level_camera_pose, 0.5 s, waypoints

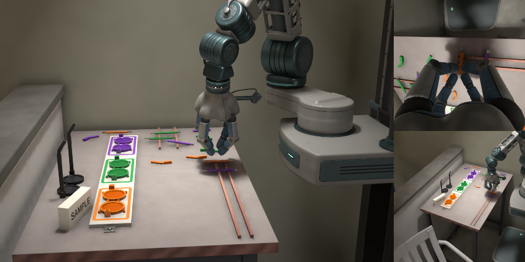R 47 442 1238, -1 99 17, -64 12 -76, 18, tips 0 -18 158, 19 0 157, 0 18 157, -19 0 157. Base. Camera 494, 0 31 95, 100 0 0
R512611560499599517436512424018t500500500i500500500m500500500r500500500 B500500500

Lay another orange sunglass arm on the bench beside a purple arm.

R508610563499598518436513424007t500506498i492500497m500492497r508500497
